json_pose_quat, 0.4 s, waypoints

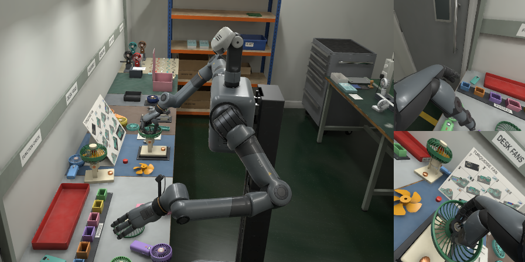R 466 -482 145, 0 0 -100, 99 17 0, 32, tips 16 19 123, 25 68 124, 6 68 124, -14 42 56. L 395 404 234, 45 -46 -76, -71 -70 1, 96, tips 17 13 122, 29 -106 123, 6 -107 125, -18 -107 121. Base. Camera 143 1462 1128, 2 -90 -44, -100 -5 4
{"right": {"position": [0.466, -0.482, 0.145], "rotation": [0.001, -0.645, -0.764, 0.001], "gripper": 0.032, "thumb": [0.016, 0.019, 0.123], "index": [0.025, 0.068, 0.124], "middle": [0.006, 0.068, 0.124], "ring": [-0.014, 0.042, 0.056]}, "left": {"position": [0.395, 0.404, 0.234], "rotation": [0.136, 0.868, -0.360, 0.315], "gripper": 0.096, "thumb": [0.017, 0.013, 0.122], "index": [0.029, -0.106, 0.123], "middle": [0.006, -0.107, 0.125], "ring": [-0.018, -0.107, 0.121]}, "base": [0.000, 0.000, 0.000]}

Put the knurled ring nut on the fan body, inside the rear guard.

{"right": {"position": [0.467, -0.482, 0.143], "rotation": [-0.001, -0.718, -0.696, 0.000], "gripper": 0.018, "thumb": [0.019, 0.036, 0.120], "index": [0.025, 0.061, 0.123], "middle": [0.006, 0.060, 0.121], "ring": [-0.013, 0.042, 0.057]}, "left": {"position": [0.395, 0.404, 0.233]}}
